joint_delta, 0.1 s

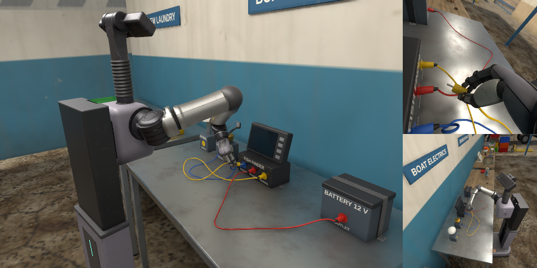R joints 112 30 48 104 100 95 36, 436 -186 912, 31 -27 -91, -79 -60 -10, 9, tips 13 28 105, 20 50 105, 5 49 105, -9 36 47. Torso joints 784. Base. Camera -428 -971 1433, 62 72 -31, 74 -67 -5

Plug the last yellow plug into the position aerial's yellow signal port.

R501500500501500500501491t501516495i499493497m500491496r500500500 B506541564
